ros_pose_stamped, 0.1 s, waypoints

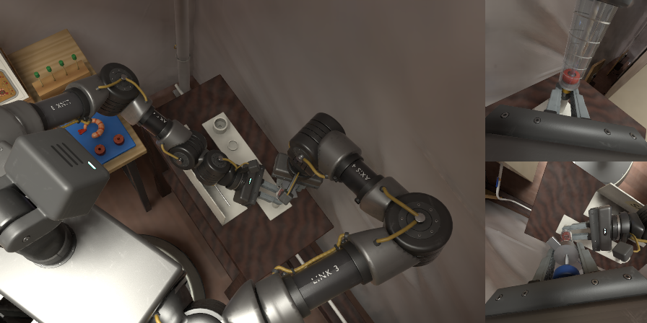R 474 -239 210, 0 0 -100, -33 94 0, 41. L 474 -234 83, 30 -88 -37, -95 -32 0, 17. Base. Camera 70 -240 1248, 35 12 -93, 55 -83 10
right_pose: {position: {x: 0.4744, y: -0.2394, z: 0.2100}, orientation: {x: 0.166, y: -0.986, z: -0.001, w: 0.001}}
right_gripper: {position: 0.0412}
left_pose: {position: {x: 0.4740, y: -0.2342, z: 0.0832}, orientation: {x: 0.673, y: -0.485, z: 0.455, w: 0.325}}
left_gripper: {position: 0.0171}
base: {forward: 0.0000, left: 0.0000, turn_left: 0.000}

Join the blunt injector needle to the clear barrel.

right_pose: {position: {x: 0.4752, y: -0.2403, z: 0.2080}, orientation: {x: 0.055, y: -0.999, z: 0.000, w: -0.001}}
right_gripper: {position: 0.0313}
left_pose: {position: {x: 0.4747, y: -0.2339, z: 0.0834}, orientation: {x: 0.674, y: -0.482, z: 0.454, w: 0.327}}
left_gripper: {position: 0.0261}
